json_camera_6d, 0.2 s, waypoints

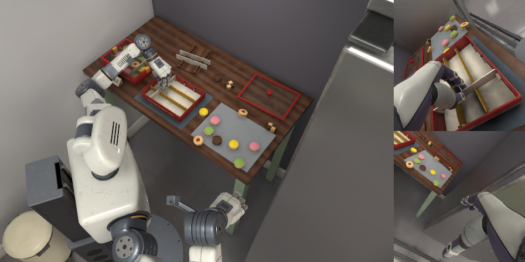R 67 237 925, 2 55 83, 58 -68 44, 96, tips 15 -12 123, 21 106 124, 4 106 125, -13 107 122, -28 104 102. L -160 -216 1573, 6 61 79, -75 -50 44, 0, tips 15 -40 124, 24 -53 125, 6 -53 125, -10 -43 56, -22 -42 51. Base. Camera 1238, -1 -55 -83
{"right": {"position": [0.067, 0.237, 0.925], "rotation": [-0.812, -0.480, 0.332, 0.584, -0.683, 0.440], "gripper": 0.096, "thumb": [0.015, -0.012, 0.123], "index": [0.021, 0.106, 0.124], "middle": [0.004, 0.106, 0.125], "ring": [-0.013, 0.107, 0.122], "little": [-0.028, 0.104, 0.102]}, "left": {"position": [-0.160, -0.216, 1.573], "rotation": [-0.658, 0.622, -0.425, -0.751, -0.497, 0.435], "gripper": 0.000, "thumb": [0.015, -0.040, 0.124], "index": [0.024, -0.053, 0.125], "middle": [0.006, -0.053, 0.125], "ring": [-0.010, -0.043, 0.056], "little": [-0.022, -0.042, 0.051]}, "base": [0.000, 0.000, 0.000]}

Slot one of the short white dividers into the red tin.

{"right": {"position": [0.067, 0.237, 0.925], "rotation": [-0.812, -0.480, 0.332, 0.584, -0.683, 0.440], "gripper": 0.096, "thumb": [0.015, -0.012, 0.123], "index": [0.021, 0.106, 0.124], "middle": [0.004, 0.106, 0.125], "ring": [-0.013, 0.107, 0.122], "little": [-0.028, 0.104, 0.102]}, "left": {"position": [-0.160, -0.213, 1.578], "rotation": [-0.657, 0.623, -0.425, -0.751, -0.496, 0.435], "gripper": 0.000, "thumb": [0.016, -0.049, 0.121], "index": [0.023, -0.049, 0.124], "middle": [0.006, -0.048, 0.123], "ring": [-0.011, -0.043, 0.055], "little": [-0.021, -0.042, 0.051]}, "base": [0.000, 0.000, 0.001]}
